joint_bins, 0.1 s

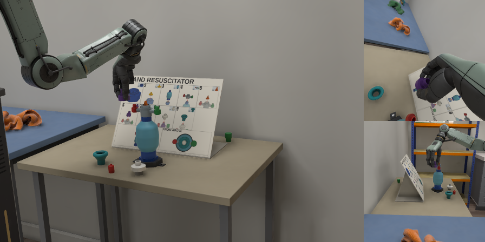R joints 26 8 104 36 -97 -64, 536 -80 1001, 1 0 -100, 68 73 1, 34, tips 20 29 148, 31 81 150, 8 83 149, -14 51 67. Torso joints 822. Base. Camera -890 -992 1328, 87 42 -25, 42 -91 -4

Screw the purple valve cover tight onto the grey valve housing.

136 130 130 131 120 124 43 128 128 128 128 128 128 128 128 128 128 128 128 128 128 128 128
